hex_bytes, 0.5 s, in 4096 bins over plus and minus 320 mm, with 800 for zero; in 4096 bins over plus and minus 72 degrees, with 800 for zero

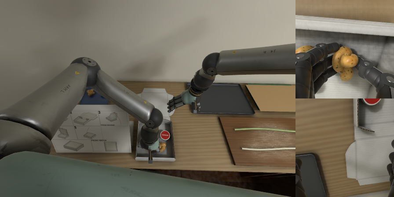R 197 587 351, -10 99 1, -99 -10 3, 126, tips 0 -82 141, 23 81 143, 0 81 143, -23 81 143. L 8 722 180, 0 100 1, -100 0 2, 22, tips 0 22 144, 23 -17 146, 0 -19 147, -23 -18 146. Base. Head 9 54. Camera 749, 0 82 58, 100 0 0

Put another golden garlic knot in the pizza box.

8027FF7FF8008008000008008008008008008008008008008008008008047FF81D800800800D6580080A8028007F78028007F78028007F6801800800800800800
